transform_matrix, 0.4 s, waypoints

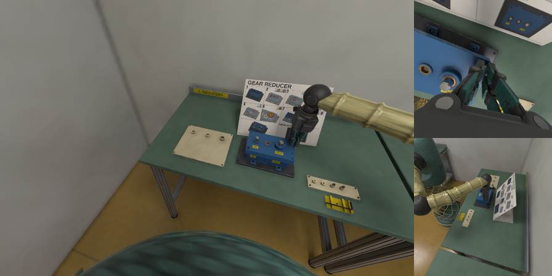R 740 -247 106, 0 -1 -100, 2 -100 1, 8. Base. Camera 128 18 668, 68 16 -72, 24 -97 0
matrix: 1.000 0.022 0.000 0.740 0.022 -1.000 -0.012 -0.247 0.000 0.012 -1.000 0.106; gripper: 0.008
base: 0.000 0.000 0.000

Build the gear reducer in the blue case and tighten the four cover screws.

matrix: 0.700 -0.714 -0.004 0.745 -0.714 -0.700 -0.003 -0.234 0.000 0.005 -1.000 0.103; gripper: 0.000
base: 0.000 0.000 -0.001
